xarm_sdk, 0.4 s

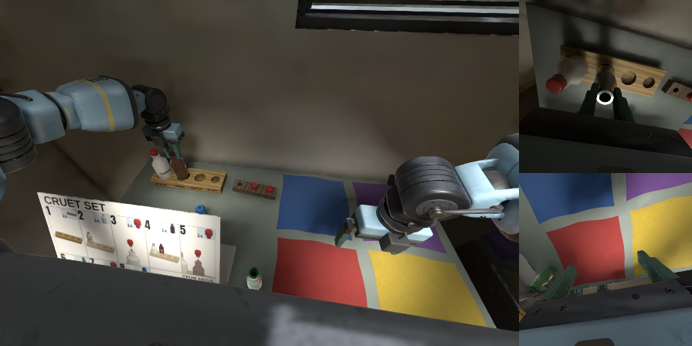R 330 -204 983, 0 0 -100, 0 -100 0, 110. L 592 386 945, 0 -1 -100, -1 -100 1, 27. Base. Head 8 48. Camera 132 11 1408, 66 9 -74, 14 -99 0
right.set_servo_cartesian([330.0, -204.5, 982.9, -180.0, -0.2, 0.0])
right.set_gripper_position(850)
left.set_servo_cartesian([591.6, 385.8, 945.0, 179.6, -0.2, -0.3])
left.set_gripper_position(205)
base.move(0.0, 0.0, 0.0)
head.move(8.0, 47.9)

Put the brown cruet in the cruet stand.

right.set_servo_cartesian([329.9, -204.4, 983.1, -180.0, -0.2, 0.0])
left.set_servo_cartesian([591.7, 385.8, 938.1, 179.6, -0.2, -0.3])
left.set_gripper_position(167)
